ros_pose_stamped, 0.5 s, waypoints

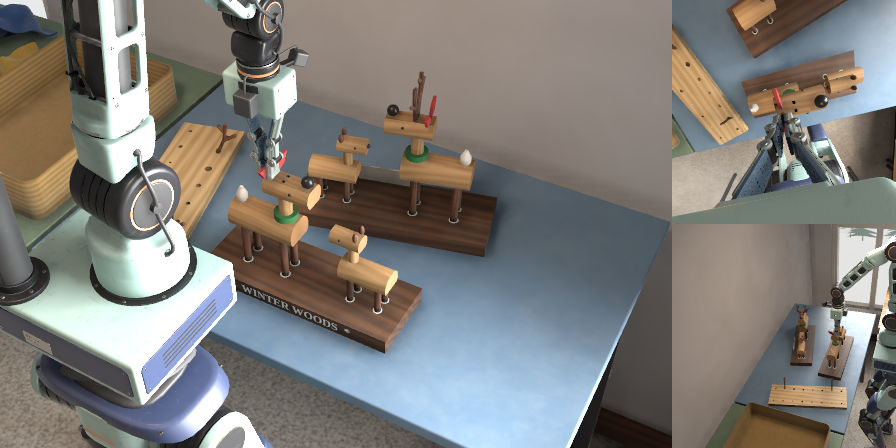R 325 -10 273, 0 0 -100, 2 -100 0, 5. Base. Camera -602 -708 1208, 63 38 -68, 51 -86 -2
pose: {position: {x: 0.3253, y: -0.0104, z: 0.2726}, orientation: {x: -1.000, y: -0.008, z: -0.002, w: 0.000}}
gripper: {position: 0.0047}
base: {forward: 0.0000, left: 0.0000, turn_left: 0.000}

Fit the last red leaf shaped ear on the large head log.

pose: {position: {x: 0.3247, y: -0.0106, z: 0.2585}, orientation: {x: -1.000, y: -0.008, z: -0.001, w: 0.000}}
gripper: {position: 0.0000}
base: {forward: -0.0001, left: 0.0001, turn_left: 0.000}
